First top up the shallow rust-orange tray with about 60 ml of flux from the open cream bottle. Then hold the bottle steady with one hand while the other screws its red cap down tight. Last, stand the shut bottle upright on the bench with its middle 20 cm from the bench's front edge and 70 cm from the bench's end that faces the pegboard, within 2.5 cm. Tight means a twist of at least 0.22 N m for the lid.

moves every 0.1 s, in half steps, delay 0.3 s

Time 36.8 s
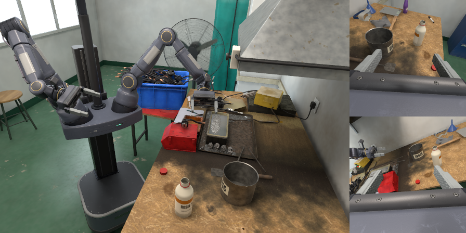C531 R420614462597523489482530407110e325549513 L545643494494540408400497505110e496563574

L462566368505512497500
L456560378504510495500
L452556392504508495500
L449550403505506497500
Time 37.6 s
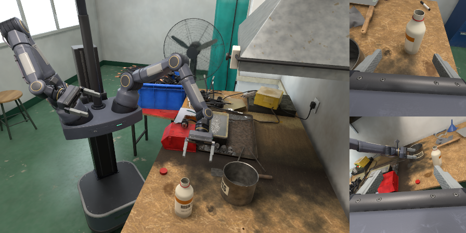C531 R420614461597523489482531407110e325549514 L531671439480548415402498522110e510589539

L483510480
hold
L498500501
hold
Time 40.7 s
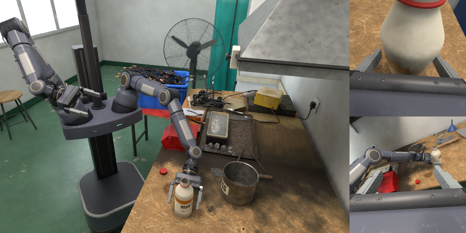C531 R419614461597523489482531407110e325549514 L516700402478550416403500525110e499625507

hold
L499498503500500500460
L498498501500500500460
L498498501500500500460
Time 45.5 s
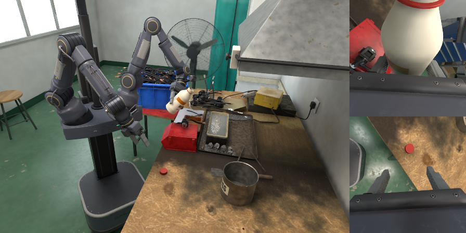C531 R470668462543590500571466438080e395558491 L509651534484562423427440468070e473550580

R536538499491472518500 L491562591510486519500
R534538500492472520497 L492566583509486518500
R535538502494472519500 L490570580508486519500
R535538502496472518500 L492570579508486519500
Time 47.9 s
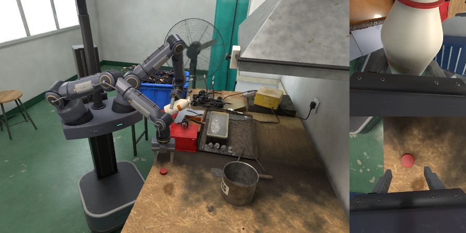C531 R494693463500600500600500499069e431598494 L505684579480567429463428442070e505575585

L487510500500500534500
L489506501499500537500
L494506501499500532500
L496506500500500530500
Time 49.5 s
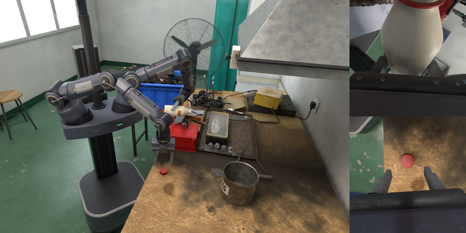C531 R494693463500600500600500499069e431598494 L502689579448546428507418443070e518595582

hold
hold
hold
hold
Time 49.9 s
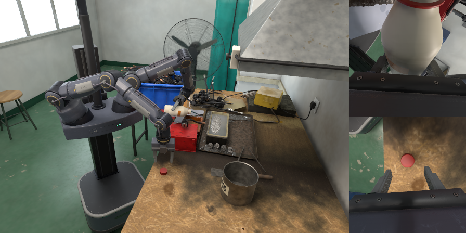C531 R494693463500600500600500499069e431598494 L502688579448546428506418443070e518595582

hold
hold
hold
hold
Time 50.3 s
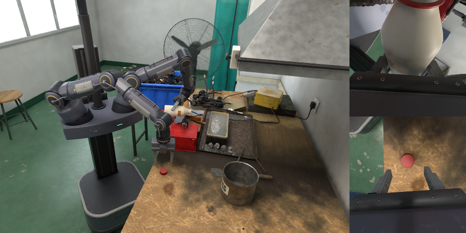C531 R494693463500600500600500499069e431598494 L503688579448546428506418443070e518595582

hold
hold
hold
hold
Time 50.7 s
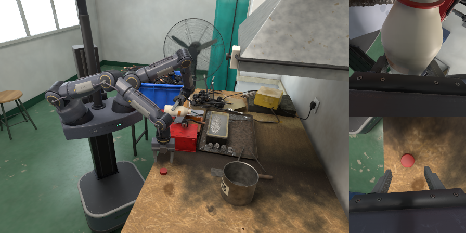C531 R494693463500600500600500499069e431598494 L503688579448546428506418443070e518595582

hold
hold
hold
hold
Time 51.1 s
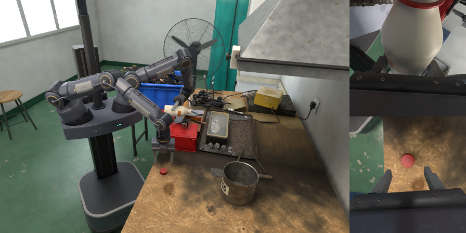C531 R494693463500600500600500499069e431598494 L503688579448546428506418443070e518595582

L498498501500500504500
L500498500499500507500
L500498500498500505500
hold
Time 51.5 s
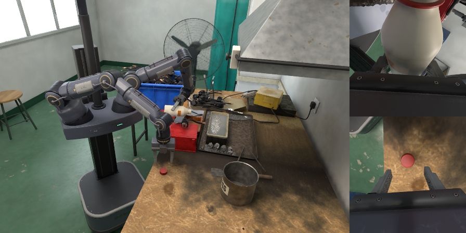C531 R494693463500600500600500499069e431598494 L503688579448546428507418443070e518595582

hold
hold
hold
hold
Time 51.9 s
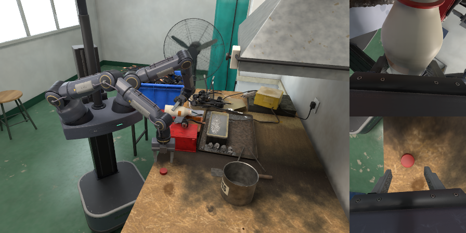C531 R494693463500600500600500499069e431598494 L503688579447544428510418443070e519597582

hold
hold
hold
hold
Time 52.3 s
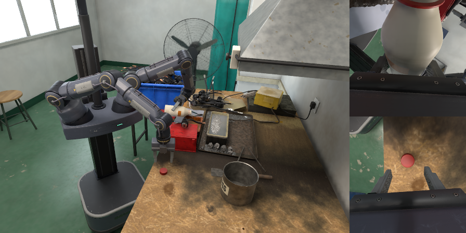C531 R494693463500600500600500499069e431598494 L503688579447544428510418443070e518597582

hold
hold
hold
hold
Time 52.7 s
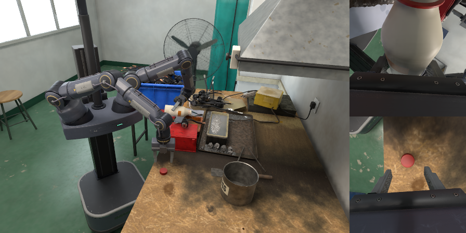C531 R494693463500600500600500499069e431598494 L503688579447544428510418443070e518597582

hold
hold
hold
hold
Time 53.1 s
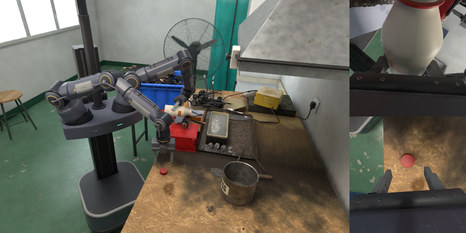C531 R494693463500600500600500499069e431598494 L503688579447544428510418443070e518597582

hold
hold
hold
hold
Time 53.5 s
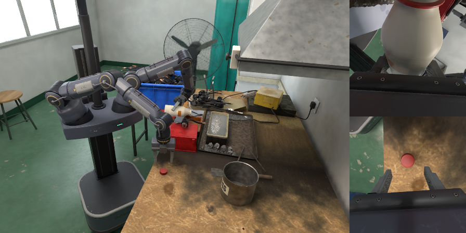C531 R494693463500600500600500499069e431598494 L503688579447544428510418443070e518597582

hold
hold
hold
hold
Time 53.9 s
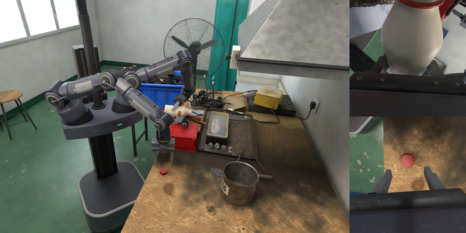C531 R494693463500600500600500499069e431598494 L503688579447544428510418443070e518597582

hold
hold
hold
hold
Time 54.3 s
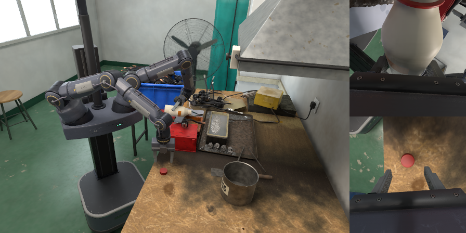C531 R494693463500600500600500499069e431598494 L503688579447544428510418443070e518597582

hold
hold
hold
hold
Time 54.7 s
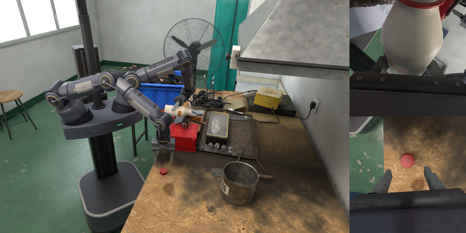C531 R494693463500600500600500499069e431598494 L503688579447544428510418443070e518597582

hold
hold
hold
hold
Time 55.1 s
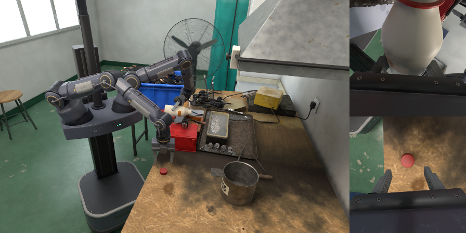C531 R494693463500600500600500499069e431598494 L503688579447544428510418443070e518597582

hold
hold
hold
L496498500
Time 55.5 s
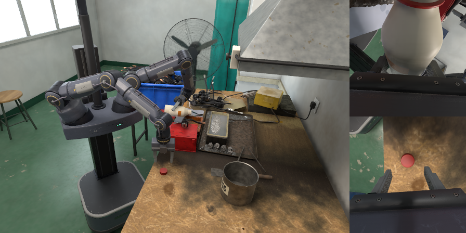C531 R494693463500600500600500499069e431598494 L503688579447544428510418443070e518597582

L496498500501500493500
L496498500501500486500
L496496500501500477500
R498500501 L496494502500500470500
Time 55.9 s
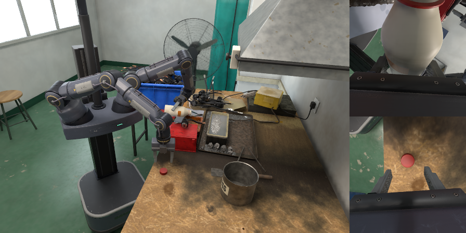C531 R494693463500600500600500499069e431598494 L503689579447544428509418443070e518597582

R498512501 L498492501500500466500
R496528502 L501492502501500463500
R496546500 L503490501501500463500
R497556499500500500500 L505486502500500466500
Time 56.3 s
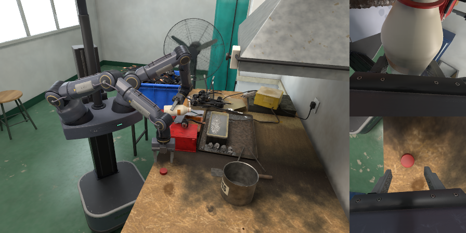C531 R494693463500600500600500499069e431598494 L502688579456554428494418442070e516591582

R497558499 L509484500501500468500
R498548501 L507484501500500475500
R498534501 L505486502500500482500
R498522501 L503492501499500489500
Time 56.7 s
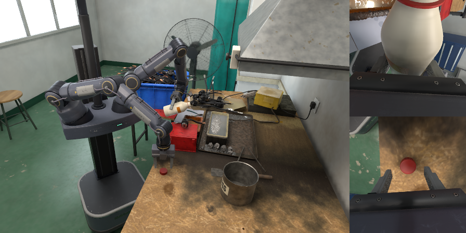C531 R494704463500600500600500499069e433605493 L504686579473564429472424442070e509581584

R498512501 L500496500
hold
hold
hold
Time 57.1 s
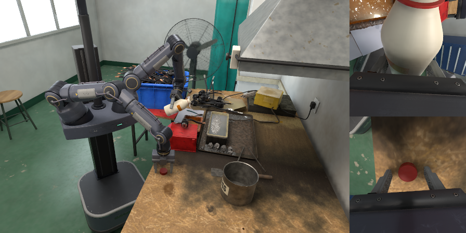C531 R494712463500600500600500499069e434611493 L505684579481567428463427442070e506576585

hold
hold
hold
hold
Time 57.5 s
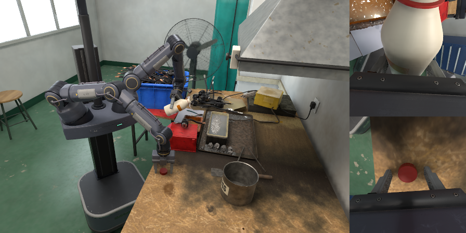C531 R494712463500600500600500499069e434611493 L505684579480567428463427442070e506576585

hold
hold
R497498499500500500460
R497498499500500500460
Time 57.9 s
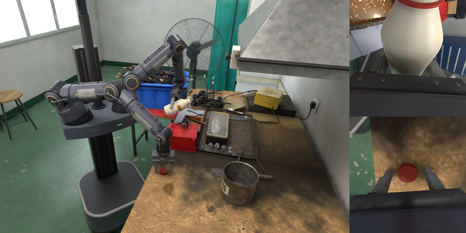C531 R494712463500600500600500499069e434611493 L505684579480567428463427442070e506576585

R496498502500500500460
R496498502
R498498501500500500460
R497498499500500500460
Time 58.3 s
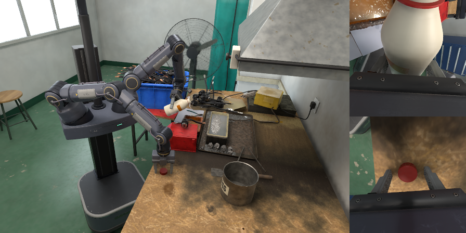C531 R494712463500600500600500499069e434611492 L505684579480567428463427442070e506576585

R497498499500500500490
R498498501500500500490
R498492501500498500490 L498490496501502497500
R498478501499492498500 L496478488497504495500
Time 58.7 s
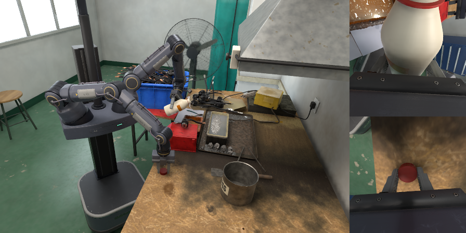C531 R494712463500600500600500499039e434611492 L505684579480567428463427442070e506576585

R496458500499484498500 L494458476494510489500
R496436500500476500500 L493436461492516484500
R489424497503470501500 L493418447488520481500
R477424492501468502500 L493414443487520480500
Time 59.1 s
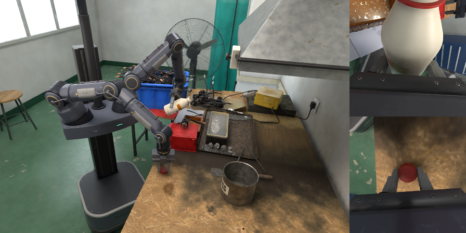C531 R494709463500600499600500504039e434610493 L505681577481567428460428444070e504574584

R467424485500466500500 L491414437486522478500
R459424483500466500500 L489418427485524476500
R455426479500466500500 L488430418485524476500
R452428478500466500500 L489446411485524476500
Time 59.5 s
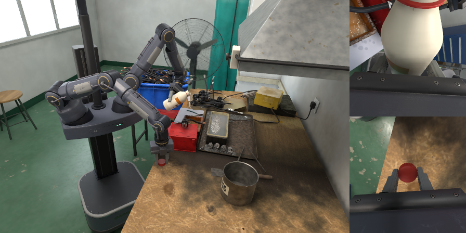C531 R491693461500600500596500526039e430598492 L504664565479564426442431457070e490560581

R453432480501468502500 L488462405485522476500
R456432480501468502500 L488476400485522476500
R456432480500466500500e459452495 L489488397485522476500
R456432480500466500500 L488494396486522478500
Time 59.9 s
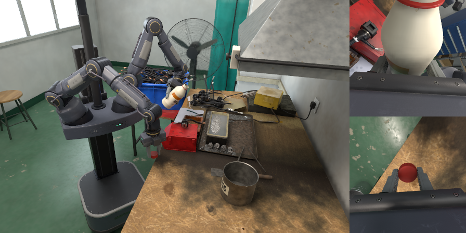C531 R481677456500600500586500551039e421583489 L502650546477560423424440476070e474551582

R458436481500468500500 L487496394486522478500
R461444482500472500500 L487498394486522478500
R468454487500478500500 L487500394486522478500
R477468492500486500500 L489504393486520478500
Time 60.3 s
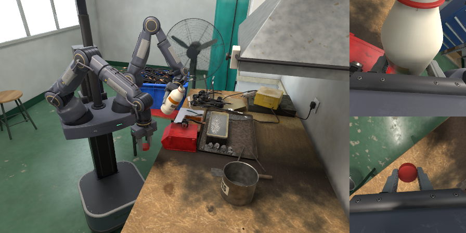C531 R472662452500600500570500571039e411571487 L500648523473556422412453497070e472550581

R488484495500476500500 L491512396486520478500
R495494498500442500500 L489522397489518479500
R498496501500414500500 L489532397490518481500
R498498501500406500500 L489540402489516483500
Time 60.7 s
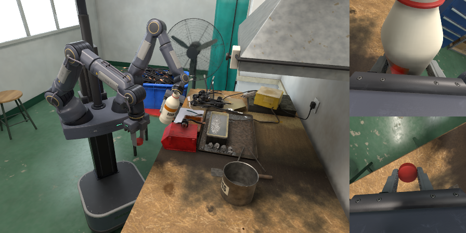C531 R466654449500600500558500581039e404565486 L497649500469553421406469516070e479552575

R498498501500406500500 L492552407490514485500
R496498502500406500500 L490562413493512486500
R496498502500406500500 L490570417493510488500e555568433
R496500502500406500500 L493574422494508489500
